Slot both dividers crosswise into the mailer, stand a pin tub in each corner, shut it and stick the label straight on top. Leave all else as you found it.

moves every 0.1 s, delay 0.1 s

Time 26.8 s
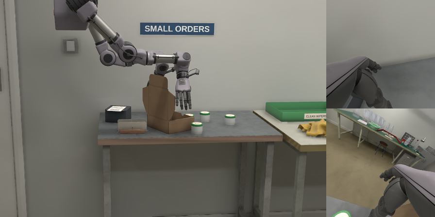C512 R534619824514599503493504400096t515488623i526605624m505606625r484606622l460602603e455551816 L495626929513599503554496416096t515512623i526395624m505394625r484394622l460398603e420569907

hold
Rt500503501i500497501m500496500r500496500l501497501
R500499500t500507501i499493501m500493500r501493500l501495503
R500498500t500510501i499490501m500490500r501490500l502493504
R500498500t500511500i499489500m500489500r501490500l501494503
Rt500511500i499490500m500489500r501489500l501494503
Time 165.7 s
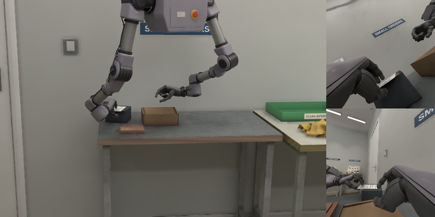C512 R495628904426558466433442546013t515528624i522566625m505544574r489540566l473538560e589567863 L430643886514557581490582444019t515471624i522436625m505437625r489460566l473462559e449573795

Lt500496500i500505500m500505500
Lt500496500i500505500m500505500
Lt500496500i500505500m500505500
Lt500496500i499505500m500505500
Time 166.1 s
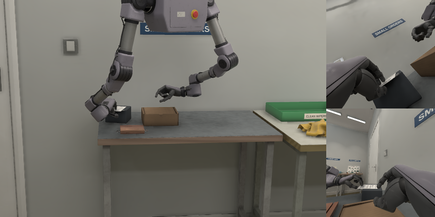C512 R495628904426558466433442546013t515528624i522566625m505544574r489540566l473538560e589567863 L430643886514557581490582444009t515466624i521442625m505443625r489460566l473462559e449573795

Lt500496500i500505500m500505500
Lt500496500i499506500m500505500
Lt500494500m500501499
Lt500495499i500503499m500503498
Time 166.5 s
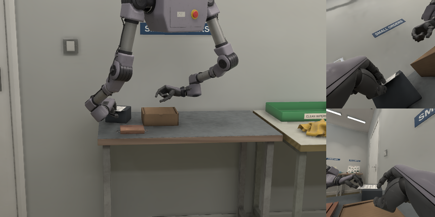C512 R495628904426558466433442546013t515528624i522566625m505544574r489540566l473538560e589567863 L430642886514557581490582444004t515465625i521447626m505446627r489460566l473462559e449573795

Lt501490497i500504498m500505497r500500499l500500499
Lr500500497l500500498
Lt501492497l500500497
R501500500501499500500 Li500505498r500500497
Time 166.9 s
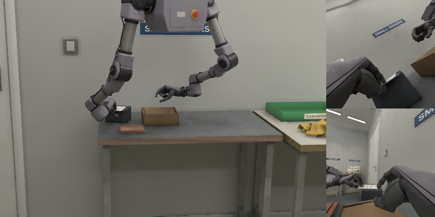C512 R495628904426558466433442546013t515528624i522566625m505544574r489540566l473538560e589567863 L430642886515557581490582444002t515463625i521446626m505446626r489460564l473462558e449573795

R501499500503497500500 Lt501492497m500506498r500500497l500500498
R502498500506494500500 L499498497t501491497i500506498l500500498
R503497501509491500500 L499495492t501489496m500506497r500499497l500500498
R504498500510489501500 L498491488i499507497m500507497l500499498
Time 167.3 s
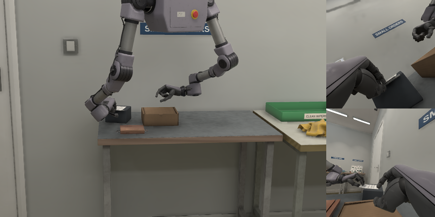C512 R496628904428560465430439538013t515528624i522566625m505544574r489540566l473538560e589567864 L430641886515557581490582444000t515461624i521447626m505447626r489460561l473462555e450573794

R504499499510489501500 L497487484t501490496i499509496m500508496r500499498l500499498
R504499499507492500500 L497477486
R503499501504495500500 L498468489t501490497r500499498l500499498
L498462488
